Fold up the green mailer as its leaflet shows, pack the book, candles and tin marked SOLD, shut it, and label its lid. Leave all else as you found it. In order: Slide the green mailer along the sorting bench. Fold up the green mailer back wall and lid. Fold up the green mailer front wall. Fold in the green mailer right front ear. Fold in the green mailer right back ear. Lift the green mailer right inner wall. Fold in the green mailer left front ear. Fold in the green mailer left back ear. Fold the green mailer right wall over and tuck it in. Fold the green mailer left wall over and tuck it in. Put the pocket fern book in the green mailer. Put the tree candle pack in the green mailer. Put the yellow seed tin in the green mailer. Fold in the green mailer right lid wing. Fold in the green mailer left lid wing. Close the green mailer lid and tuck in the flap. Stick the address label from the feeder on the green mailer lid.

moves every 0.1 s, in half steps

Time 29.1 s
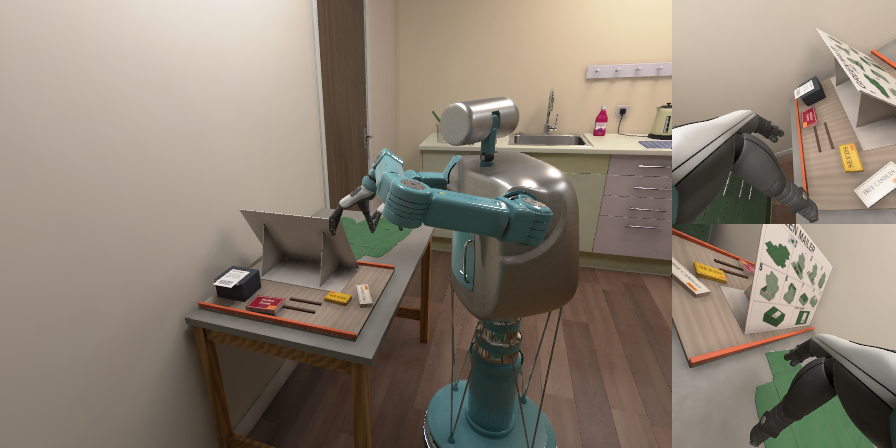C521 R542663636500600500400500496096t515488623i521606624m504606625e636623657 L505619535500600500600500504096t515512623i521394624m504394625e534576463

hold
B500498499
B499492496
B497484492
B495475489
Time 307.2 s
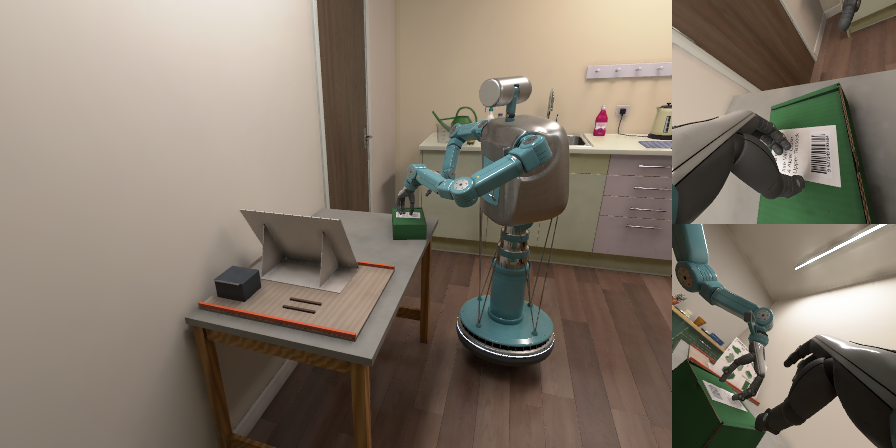C521 R603654746437551442462414465054t515500625i515594625m507544574e667604830 L573672708502598481551482416043t515483624i521427625m504423626e617627633

L470514500
L472506499i499481500
L478494496
L484476495m500502499
L491458484i500493499m500503499
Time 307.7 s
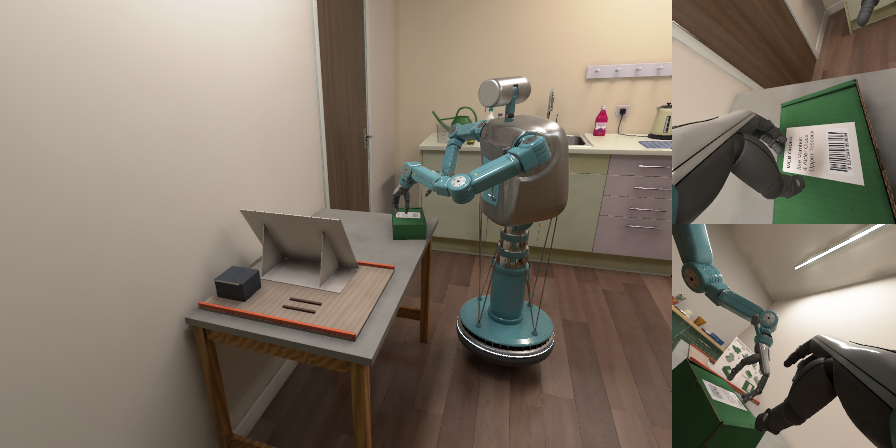C521 R602654746437551442462414465054t515500625i515594625m507544574e667604830 L568668707503598479551481416053t515483624i520408625m504422626e616624635

L499446464i501510500
L501454459i501514500
L499472473i500513500
L499490489
Li500503500
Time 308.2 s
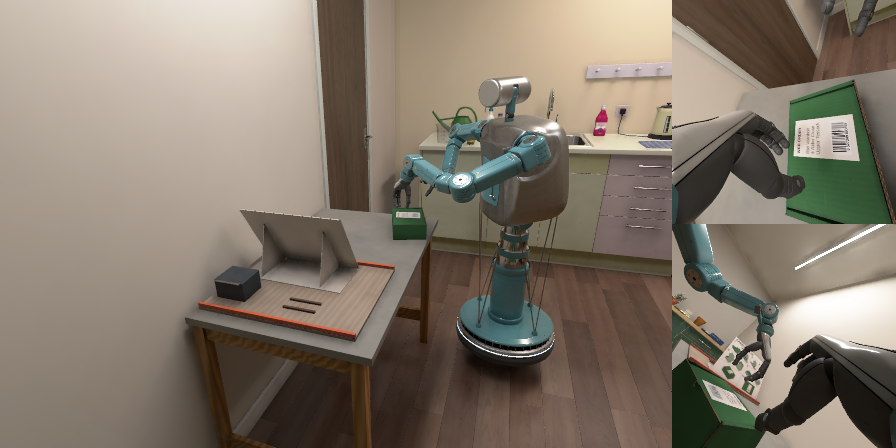C521 R602654746437551442462414465054t515500625i515594625m507544574e667604830 L568660700503598479551481416045t515483624i521423625m504423625e615621629

hold
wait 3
R503500501
hold
hold
hold
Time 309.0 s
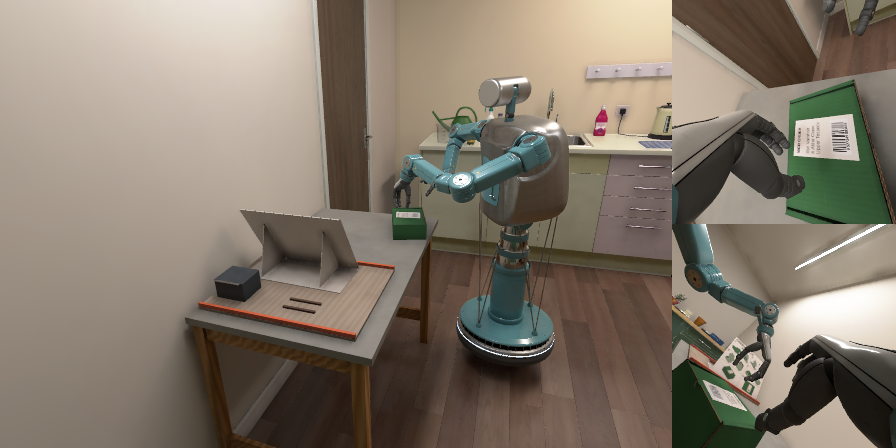C521 R603654746437551442462414465054t515500625i515594625m507544574e667604830 L568660700503598479551481416044t515483624i521424625m504423625e615621629

L518488470t500506501i500494500m500494500e504494461
L534474441t500512501i500488500m500488500
L542468425t500516500i500484500m500484500
L542468425t500518500i500485500m500483500
L541468428i500488500
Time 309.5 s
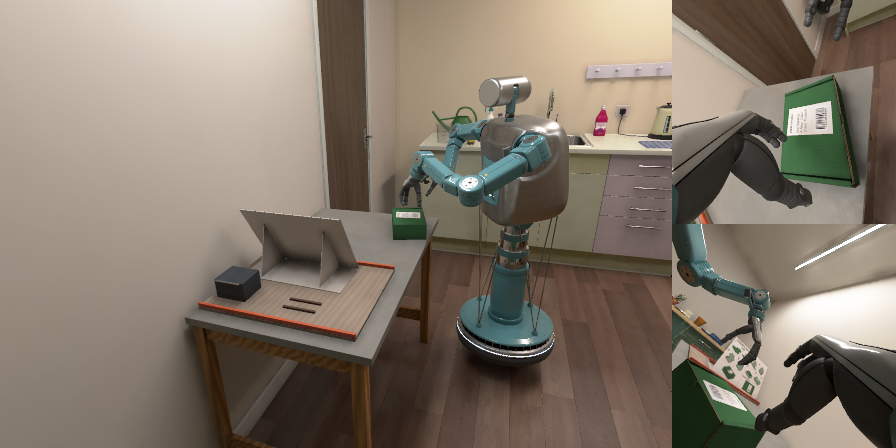C521 R603654746437551442462414465054t515500625i515594625m507544574e667604830 L577653684502598479552481416082t515502625i521406626m504405626e618620613

L541468428
L540470431
L535474438
L524484460
L512492480
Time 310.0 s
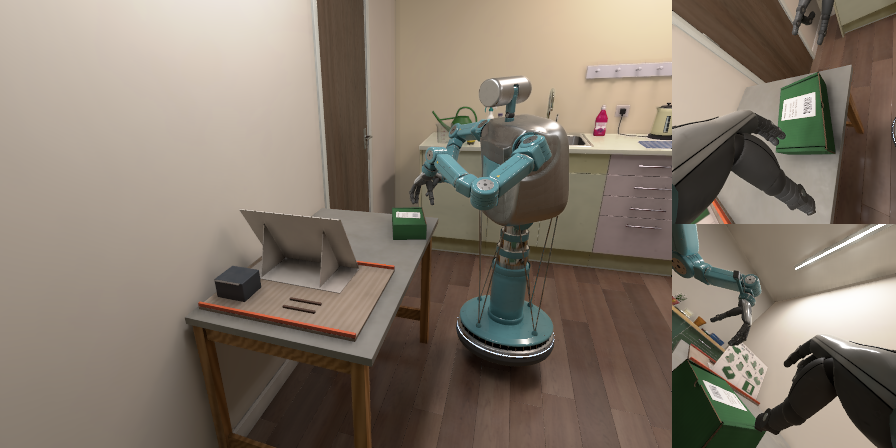C521 R603654746437551442462414465054t515500625i515594625m507544574e667604830 L586647670502598479551481416090t515506625i521401626m504401625e625618598

hold
hold
hold
hold
hold
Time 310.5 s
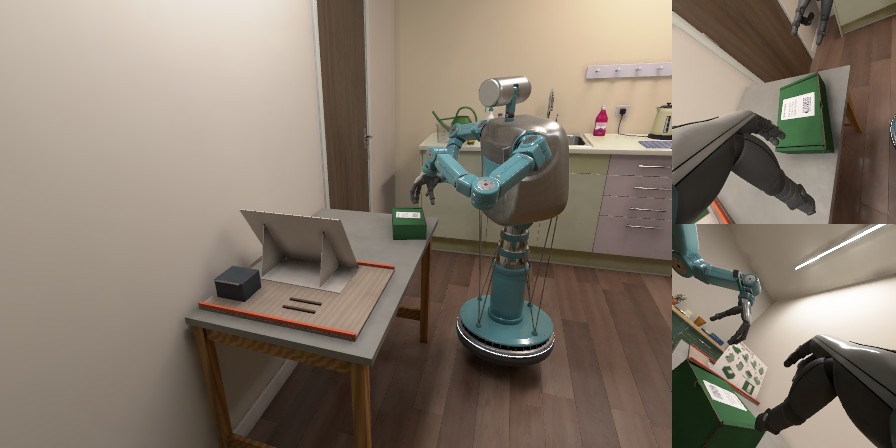C521 R603654746437551442462414465054t515500625i515594625m507544574e667604830 L586647669503598479551481416090t515506625i521401626m504401625e625618597

hold
hold
hold
hold
hold
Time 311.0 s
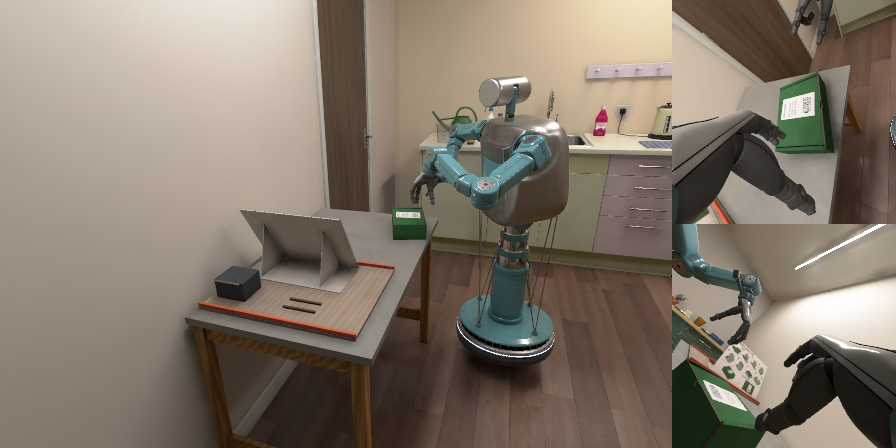C521 R603654746437551442462414465054t515500625i515594625m507544574e667604830 L586647669503598479551481416090t515506625i521401626m504401625e625618597

done
